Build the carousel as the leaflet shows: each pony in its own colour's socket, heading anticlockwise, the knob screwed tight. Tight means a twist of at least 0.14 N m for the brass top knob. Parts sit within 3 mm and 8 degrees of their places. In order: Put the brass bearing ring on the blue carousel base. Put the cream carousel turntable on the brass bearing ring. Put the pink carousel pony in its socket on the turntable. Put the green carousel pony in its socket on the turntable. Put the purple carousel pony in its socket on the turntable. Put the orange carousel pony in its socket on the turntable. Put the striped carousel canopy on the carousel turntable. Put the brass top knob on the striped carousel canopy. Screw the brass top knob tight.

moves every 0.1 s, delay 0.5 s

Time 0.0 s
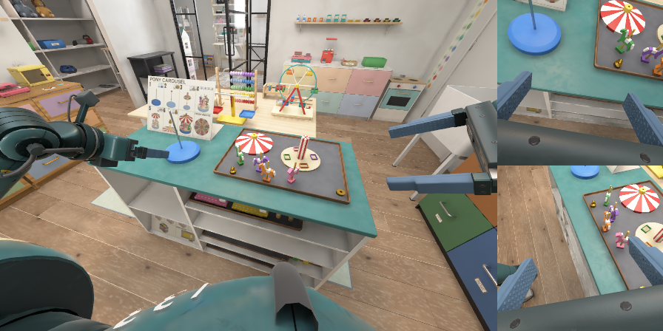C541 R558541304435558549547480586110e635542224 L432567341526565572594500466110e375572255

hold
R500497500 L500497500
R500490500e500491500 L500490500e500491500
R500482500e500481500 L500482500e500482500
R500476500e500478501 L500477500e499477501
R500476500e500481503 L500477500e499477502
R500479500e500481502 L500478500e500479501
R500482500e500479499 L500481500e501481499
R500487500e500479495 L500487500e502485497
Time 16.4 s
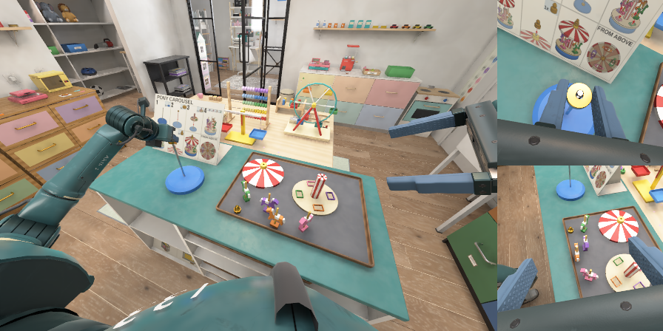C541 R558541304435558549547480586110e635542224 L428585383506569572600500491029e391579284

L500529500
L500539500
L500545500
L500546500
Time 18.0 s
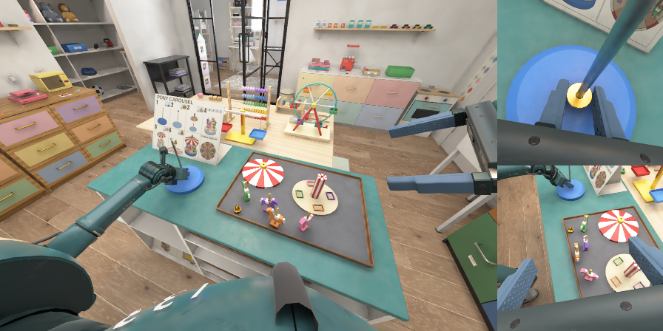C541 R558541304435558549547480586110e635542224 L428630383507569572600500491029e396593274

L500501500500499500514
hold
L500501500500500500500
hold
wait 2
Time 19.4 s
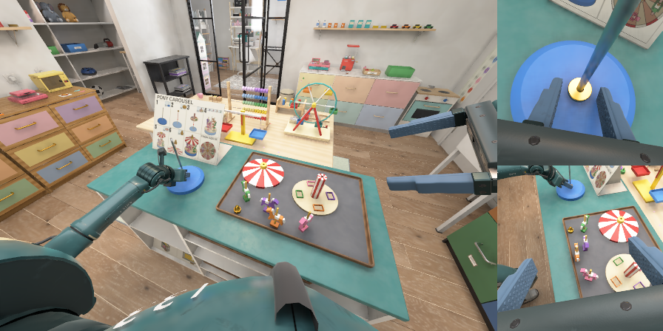C541 R558541304435558548547480586110e635542224 L428628379506569572600500491043e395593272

L553482488499515500500
L554485490498516501500
L555487491498516501500
L555487492499516500500
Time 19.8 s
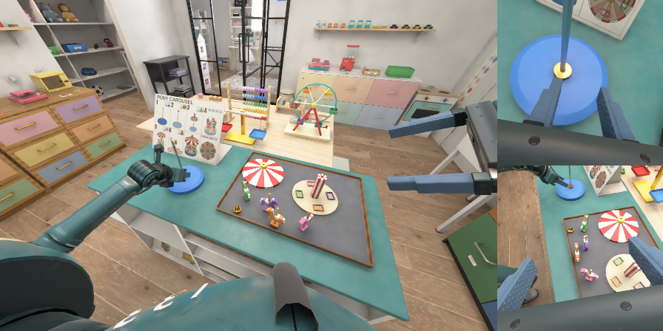C541 R558541304435558549547480586110e635542224 L435617369510570571599500486043e390589267

L555488492499516500500
L555489493498516500500
L555489494498516501500
L555490494499516501500
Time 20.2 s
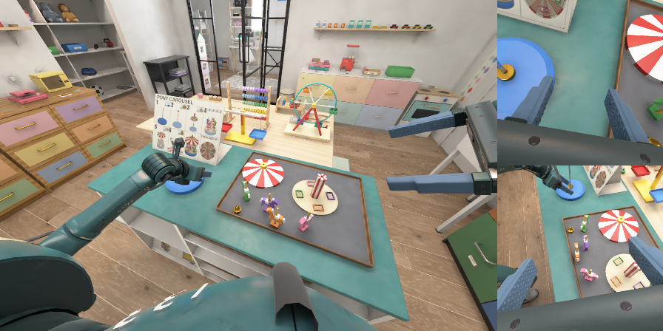C541 R558541304435558549547480586110e635542224 L458610364524571566594501465063e394591274

L555491493499516500500
L554491494499515500500
L554491494499515501500
L554492494499516501500e540495519
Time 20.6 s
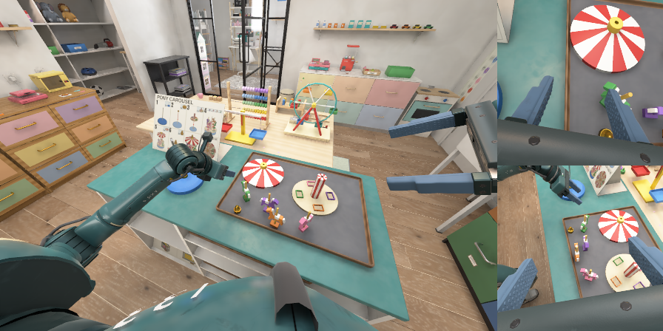C541 R558541304435558549547480586110e635542224 L482605361539573557583500444063e405593284

L555494494499516501500
L554495494499515501500
L554496494500515501500
L554498495500516500500
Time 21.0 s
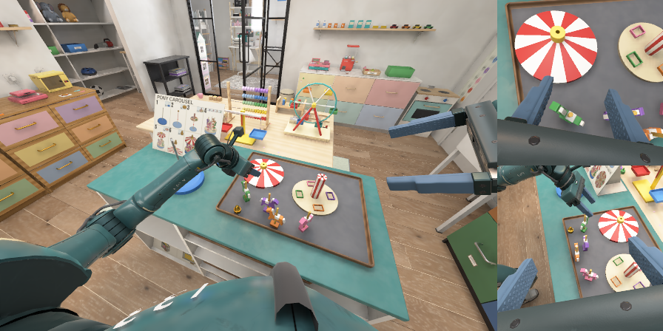C541 R558541304435558549547480586110e635542224 L505601358549574546568500426063e419592295

L554501496500515500500
L552504497499512501500
L546508498500509501500
L537511499500506500500
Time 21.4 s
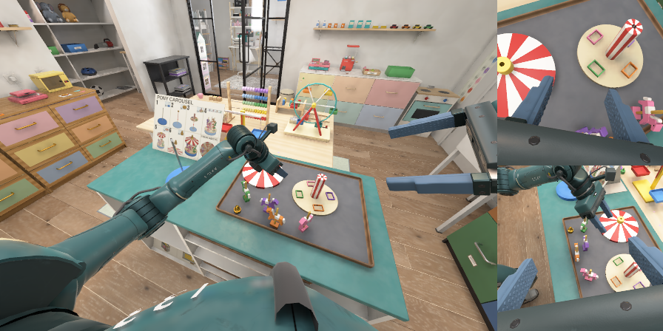C541 R558541304435558549547480586110e635542224 L529598356557576532549500413063e437589304

L524512501
L514511502
L506507502
L502503501
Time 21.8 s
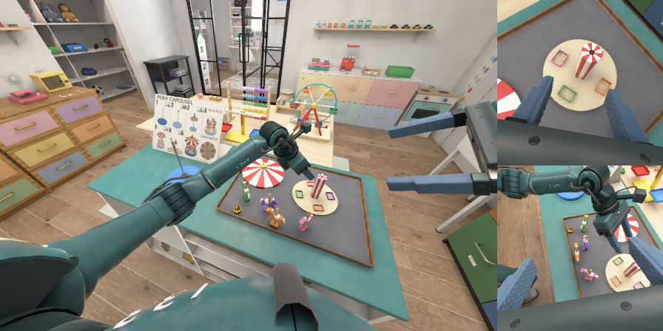C541 R558541304435558549547480586110e635542224 L552599354561577519530500404063e455582308

hold
hold
L503504502
L506510503
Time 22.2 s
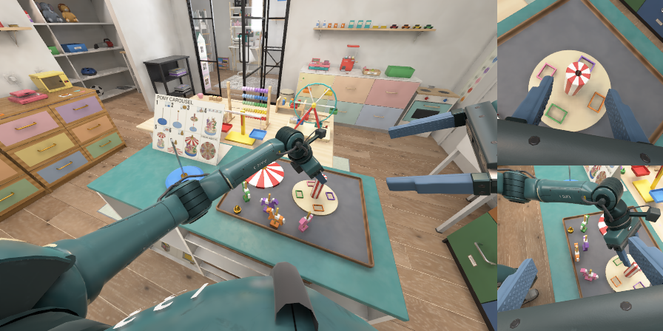C541 R558541304435558549547480586110e635542224 L562604354562577517526500403063e465579308

L510515504
L511519505
L513520504
L512520504500500500485
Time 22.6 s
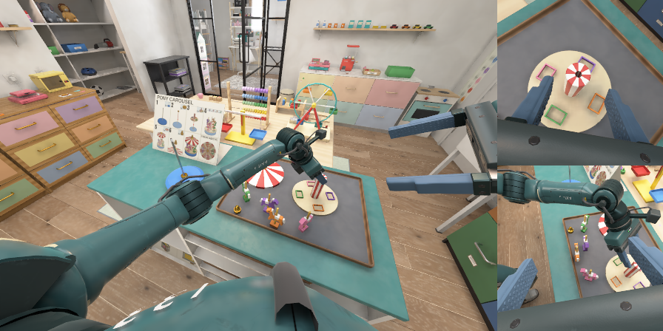C541 R558541304435558549547480586110e635542224 L562605355562577517526500404063e466579308

L510515503
L506510502
L504506501
L502504500
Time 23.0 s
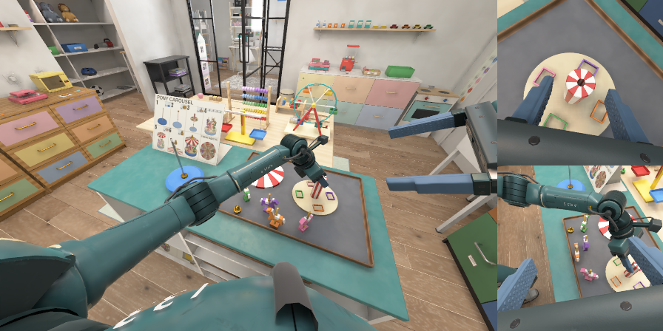C541 R558541304435558549547480586110e635542224 L566612357562577517526500404063e470579306

hold
hold
L500500501500500500474
hold
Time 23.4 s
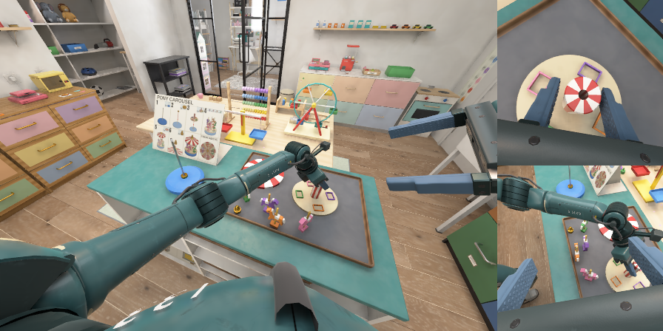C541 R558541304435558549547480586110e635542224 L570617358562577517526500403048e475577305

hold
hold
hold
hold
hold
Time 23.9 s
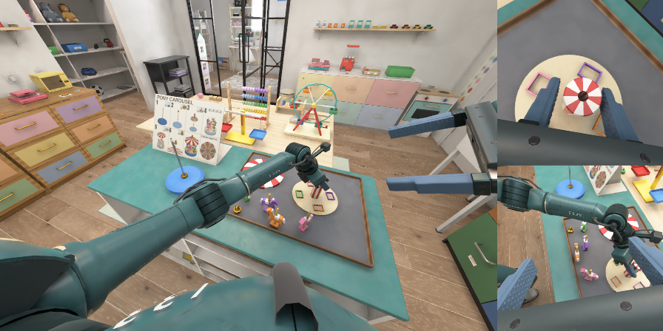C541 R558541304435558549547480586110e635542224 L571618358562577517526500403047e476577304

hold
L500491499
L499482500e498499502
L495469503501499500500
L489459506500496500500
L478457512500491500500
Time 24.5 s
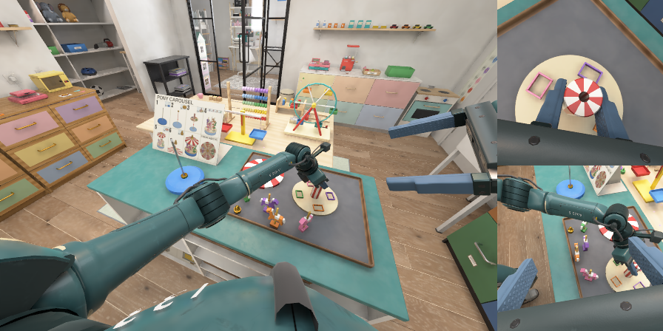C541 R558541304435558549547480586110e635542224 L571618358562577517526500403033e476577304

L469462516500487500500
L466469518500484500500
L467475517500482499500e480501506
L467479517500482499500e482502504
